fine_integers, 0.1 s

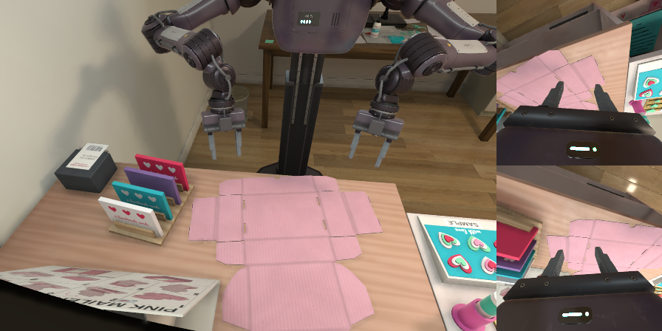R 477 -244 977, 35 8 -94, -35 94 -5, 60. L 463 139 979, 35 -14 -92, 41 91 2, 60. Base. Camera 1036 -109 1498, -70 -9 -71, -11 99 -2
47677,-24442,97675,-5038,27346,176,6020,46282,13932,97918,5843,26913,-913,5987,0,0,0

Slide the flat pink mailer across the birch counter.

47655,-24401,97763,-4972,27375,95,6020,47638,10978,97631,5053,27409,-184,5986,7,4,1
